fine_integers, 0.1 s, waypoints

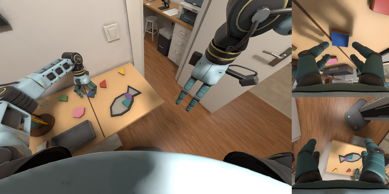R 317 -155 301, 0 0 -100, -78 63 0, 112, tips 19 -66 131, 19 66 131, -19 66 131, -19 -66 131. L 465 388 39, -38 -3 -93, 8 -100 0, 54, tips 19 35 131, 19 -35 131, -19 -35 131, -19 35 131. Base. Camera 122 2 572, 52 1 -85, 3 -100 0
31676,-15505,30067,13498,-28315,37,11170,1858,-6585,13116,1857,6570,13121,-1857,6573,13120,-1857,-6570,13121,46469,38823,3937,30604,1256,-6030,5421,1857,3534,13082,1857,-3507,13104,-1857,-3516,13125,-1857,3478,13103,0,0,0

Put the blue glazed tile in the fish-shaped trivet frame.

31678,-15580,30055,13382,-28350,-16,11170,1858,-6583,13116,1857,6567,13122,-1857,6567,13122,-1857,-6567,13122,46515,38849,2596,30681,1427,-5822,5391,1857,3553,13083,1857,-3541,13107,-1857,-3563,13119,-1857,3533,13092,-5,-12,-4
